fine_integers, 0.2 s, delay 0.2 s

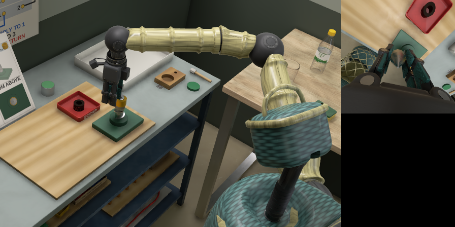R 787 -36 176, 0 0 -100, 56 -83 0, 33. Camera -334 827 1276, 54 -56 -63, -62 -77 16
78713,-3602,17627,-30026,-9116,-53,3309

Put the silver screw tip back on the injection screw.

79851,-8750,19132,-30074,-9117,-13,48
